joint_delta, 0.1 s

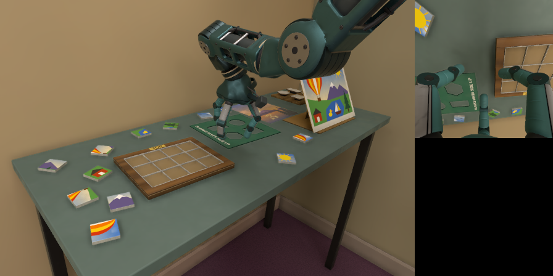R joints 9 30 64 -33 -109 -65, 521 -117 70, 10 3 -99, 63 77 9, 69, tips 0 -50 153, 34 19 146, -34 19 146. Torso joints 811. Base. Camera 47 430 376, 65 -64 -42, -69 -73 4

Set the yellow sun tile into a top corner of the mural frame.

R526437606477548375491t500512492i498499496m501499496
